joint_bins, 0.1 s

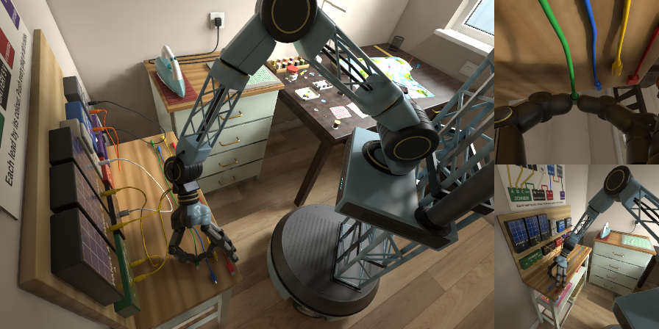R joints -14 53 23 103 -139 -42 -37, 500 489 780, -44 55 -71, -83 -54 9, 4, tips 0 -17 157, 30 107 170, 0 10 160, -30 107 170. Torso joints 447. Base. Camera 335 702 1519, 18 -64 -75, -92 -37 10

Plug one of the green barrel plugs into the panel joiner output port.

125 127 130 130 131 131 129 0 128 128 128 128 126 129 128 128 128 128 126 128 128 128 128 128
